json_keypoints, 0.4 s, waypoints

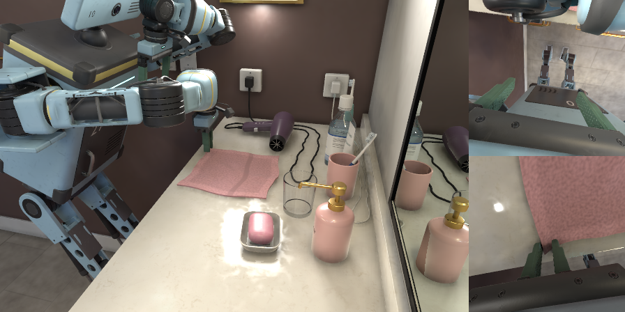R 377 121 15, 1 -1 -100, 1 -100 1, 19. L 236 68 245, -18 7 -98, -11 -99 -5, 110. Camera 732 -858 522, -23 86 -46, 97 26 -1
{"right": {"points": [375.6, 121.5, 134.8, 376.5, 140.5, 14.7, 376.9, 101.3, 14.9]}, "left": {"points": [258.2, 59.8, 362.9, 229.0, 3.2, 242.2, 243.2, 132.2, 248.2]}}

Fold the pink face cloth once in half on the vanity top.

{"right": {"points": [376.1, 114.7, 132.0, 376.6, 126.7, 11.9, 376.9, 102.1, 12.0]}, "left": {"points": [258.6, 60.0, 363.0, 229.4, 3.4, 242.4, 243.6, 132.5, 248.3]}}
